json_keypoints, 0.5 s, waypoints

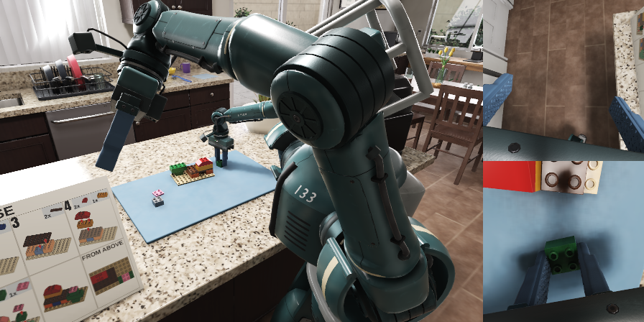R 219 -693 30, 1 1 -100, 66 -75 0, 30. L 433 96 451, 39 49 -78, 28 -87 -41, 110. Base. Camera 300 500 646, -13 -88 -46, -99 14 1
{"right": {"points": [218.4, -693.7, 150.4, 202.6, -674.0, 30.4, 235.8, -711.9, 30.4]}, "left": {"points": [386.3, 37.0, 544.2, 451.1, 40.0, 424.2, 414.3, 152.7, 477.5]}, "base": [0.0, 0.0, 0.000]}

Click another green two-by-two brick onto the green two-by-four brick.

{"right": {"points": [229.6, -689.7, 196.5, 223.8, -681.5, 76.5, 237.0, -696.6, 76.5]}, "left": {"points": [385.9, 36.6, 544.3, 450.2, 39.5, 423.9, 413.6, 152.2, 477.3]}}
